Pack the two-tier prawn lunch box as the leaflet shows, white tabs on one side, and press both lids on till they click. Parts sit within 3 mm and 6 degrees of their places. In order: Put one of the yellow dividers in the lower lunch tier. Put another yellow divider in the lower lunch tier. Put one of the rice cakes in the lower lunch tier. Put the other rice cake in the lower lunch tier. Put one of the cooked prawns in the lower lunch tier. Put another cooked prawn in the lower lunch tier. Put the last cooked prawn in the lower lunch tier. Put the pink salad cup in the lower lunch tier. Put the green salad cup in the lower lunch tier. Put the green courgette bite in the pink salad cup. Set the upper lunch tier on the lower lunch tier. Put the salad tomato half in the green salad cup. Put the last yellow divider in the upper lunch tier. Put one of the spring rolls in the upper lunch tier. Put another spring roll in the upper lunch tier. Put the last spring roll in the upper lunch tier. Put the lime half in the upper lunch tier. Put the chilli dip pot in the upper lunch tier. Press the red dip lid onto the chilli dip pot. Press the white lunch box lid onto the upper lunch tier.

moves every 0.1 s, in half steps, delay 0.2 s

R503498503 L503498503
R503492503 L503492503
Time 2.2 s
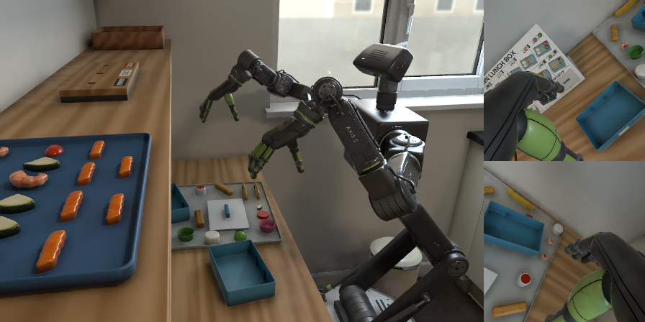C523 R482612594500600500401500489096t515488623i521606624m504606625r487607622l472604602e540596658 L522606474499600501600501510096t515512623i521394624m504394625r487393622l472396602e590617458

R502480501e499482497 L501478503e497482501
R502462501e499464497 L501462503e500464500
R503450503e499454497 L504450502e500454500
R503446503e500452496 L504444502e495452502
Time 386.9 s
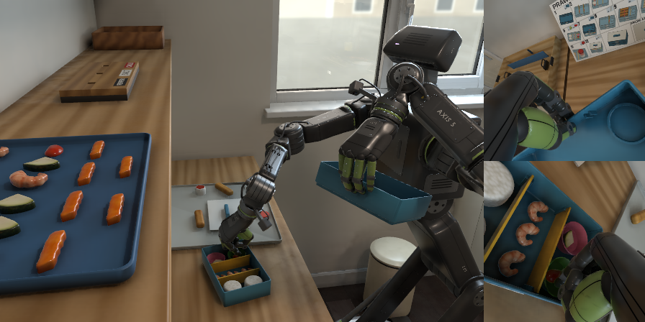C523 R500682492520595524405524482000t521544580i517548625m506544574r490540566l478539560e540617557 L557594431500600500580500560000t516460624i521448625m505447624r488449621l472449609e622586399

R504462505
R503444504
R501438503e494464499
R503442504e495462502
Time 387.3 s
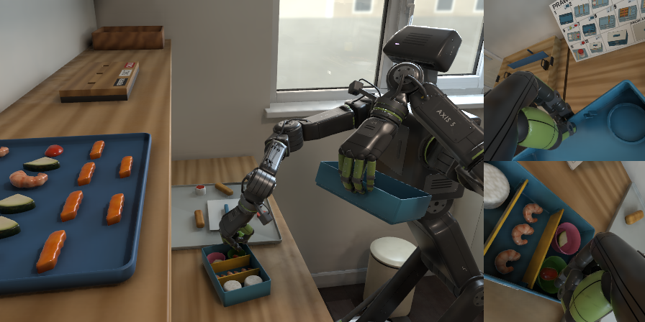C523 R500676493519595524405524482000t521544580i517548625m506544574r490540566l478539560e539615559 L557594431500600500580500560000t516460624i521448625m505447624r488449621l472449609e622586399

R503462504e497480496
hold
hold
hold
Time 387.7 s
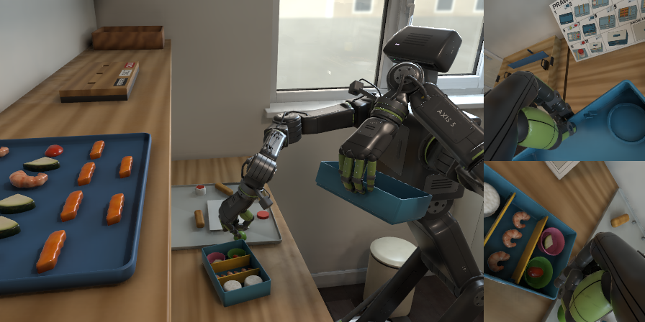C523 R500666493520595524405524483000t521544580i517548625m506544574r490540566l478539560e538608560 L557594431500600500580500560000t516460624i521448625m505447624r488449621l472449609e622586399

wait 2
Rt500500502i499503501
Rt499498518i498517504
Rt497481538i498532504
Rt495458540i498548499l501500500
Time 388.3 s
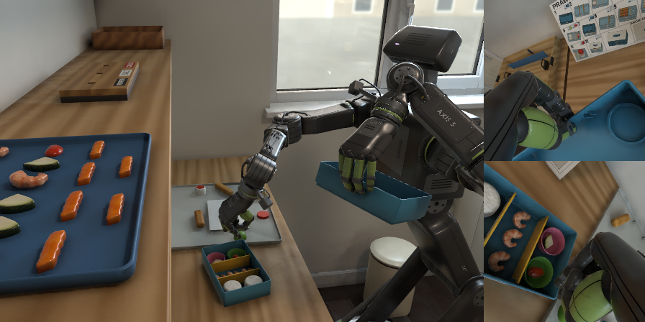C523 R500667493520595524405524483000t521544585i516553626m506544574r490540566l478539560e538608559 L557594431500600500580500560000t516460624i521448625m505447624r488449621l472449609e622586399

Rt496448524i500537497
Rt497465507
Rt499483498i500512496
Rt499493498
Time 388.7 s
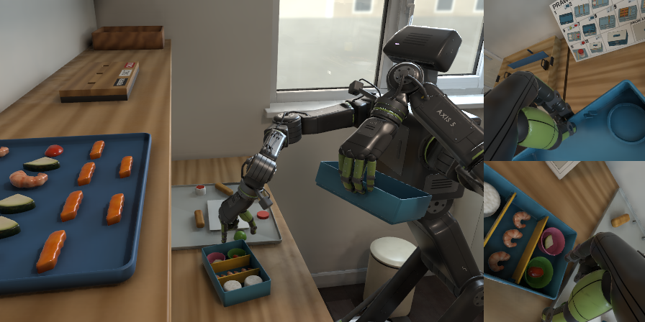C523 R500667493520595524405524483061t516495625i515598626m506544574r490540566l478539560e538608559 L557594431500600500580500560000t516460624i521448625m505447624r488449621l472449609e622586399

hold
Rt500497499
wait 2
R502498501496490503500t500513501i500493500
R502498501495478504500t500517501i500489500
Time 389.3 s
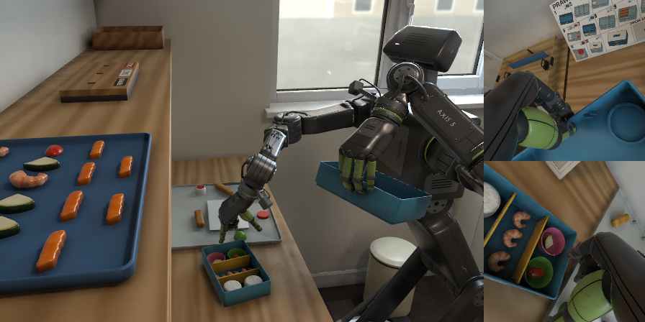C523 R500667493520595524405524483070t515488623i515601625m506544574r490540566l478539560e538608559 L557594431500600500580500560000t516460624i521448625m505447624r488449621l472449609e622586399

R501498503493472505500t500515501i500489500
R502496501490468506500t500513500i500489500
R503496502490466506500t500514500i500488500
R503498502490466506500t500513500i500488500
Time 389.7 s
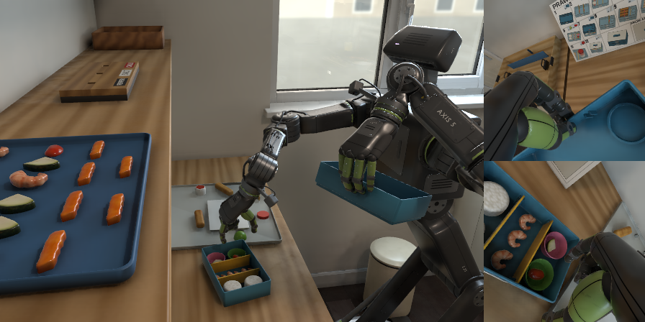C523 R500667492513597523408520466048t515504624i515590625m506544574r490540566l478539560e536609566 L557594431500600500580500560000t516460624i521448625m505447624r488449621l472449609e622586399

R502498501488466505500t500511500i500489500 Li498521489m499503500r501503499
R500498500489464503500t500509500i500488500e496504532
R500498500489464503500t500508500i500488500
R501496503487466502500t500509500i500494500
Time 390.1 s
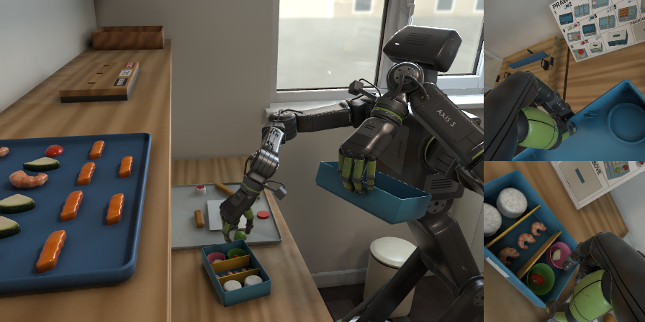C523 R500666492504598518418514444027t515518624i515577625m506544574r490540566l478539560e535611572 L557594432500600500580500560000t516460624i521448625m505447625r488449621l472449609e622586399

R501498503487466502500t500503500i500494500
R499498502488466500500t500503500
R500498500488466498500i500496499
R499496502487466499500t500507498i501493498m500500498r500501499l501500499
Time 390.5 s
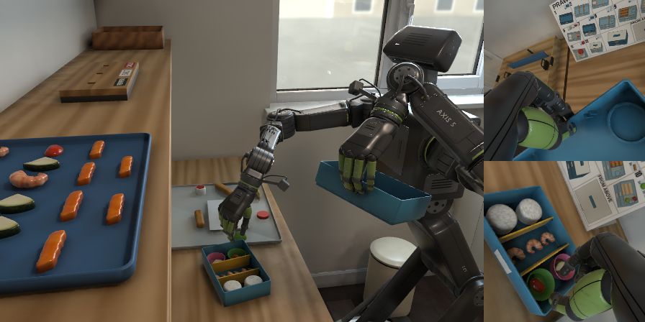C523 R499667491498600509438506421012t515527624i515565626m506543574r490540566l478539560e535613581 L557594432500600500580500560000t516460624i521448625m504447625r488449621l472449609e622586399

R501500503487466499500t500502500i500498500m499500500r501500500l501500500
R499508502489468499500t500504499i500496499m500500499r500500499l500500499
R499530502492476498500t501507498i501493498m500500497r500500497l500500497
R502550501497486498500t500499501i500503501m500500501r500500501l500500501e507526495
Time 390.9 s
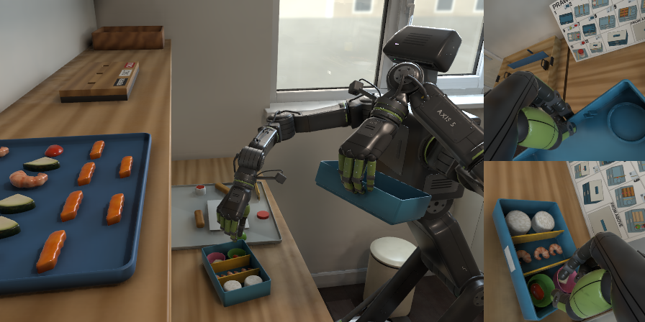C523 R499667490498600500458499409005t515532623i516560625m506543573r490540565l479539559e535616585 L557594431500600500580500560000t516460624i521448625m504447625r488449621l472449609e622586399

R503536502
Rr500500502l500500502 Lt503468484m501503498
R503498504t500498500
hold
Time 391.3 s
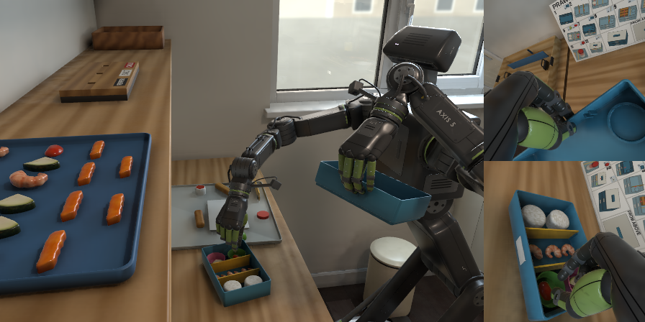C523 R499674490499600497469497405007t515531624i516562626m506543574r490540566l479539560e536620584 L557595431500600500580500560000t516460624i521448625m504447625r488449621l472449609e622586399

hold
R501498503
hold
hold
hold
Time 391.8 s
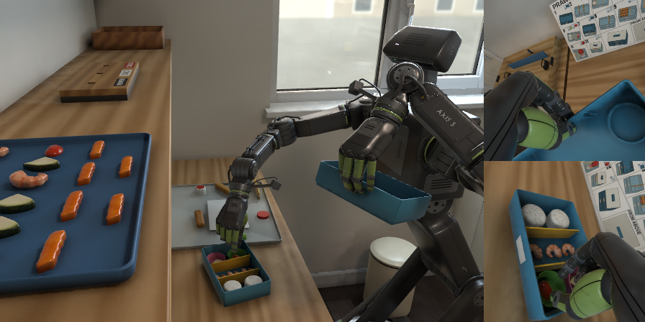C523 R499675490499600497469497405008t515530624i516563626m506543574r490540566l478539560e537620584 L557594431500600500580500560000t516460624i521448625m505447625r488449621l472449609e622586399

R503508504
R503518504
R503520504
R503516504
R503512504
